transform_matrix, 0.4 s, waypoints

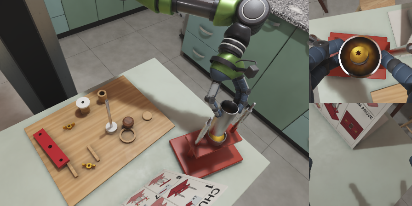R 568 -303 210, 51 38 -77, 78 -59 22, 126, tips 0 -75 146, 12 74 147, -12 74 147. L 635 330 247, 55 -17 -82, -29 -96 1, 42, tips 0 30 145, 12 -28 147, -12 -30 146. Base. Camera 726 -44 677, -42 42 -80, 63 78 8
right matrix: 0.368 0.779 0.507 0.568 0.713 -0.587 0.384 -0.303 0.597 0.220 -0.772 0.210; gripper: 0.126; thumb: 0.000 -0.075 0.146; index: 0.012 0.074 0.147; middle: -0.012 0.074 0.147
left matrix: 0.785 -0.290 0.548 0.635 -0.232 -0.957 -0.174 0.330 0.574 0.009 -0.819 0.247; gripper: 0.042; thumb: 0.000 0.030 0.145; index: 0.012 -0.028 0.147; middle: -0.012 -0.030 0.146
base: 0.000 0.000 0.000

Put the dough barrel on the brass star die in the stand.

right matrix: 0.368 0.779 0.507 0.568 0.712 -0.587 0.386 -0.303 0.598 0.219 -0.771 0.210
left matrix: 0.786 -0.288 0.547 0.649 -0.235 -0.958 -0.167 0.325 0.571 0.002 -0.821 0.249; gripper: 0.028; thumb: 0.000 0.018 0.142; index: 0.012 -0.018 0.144; middle: -0.012 -0.019 0.144
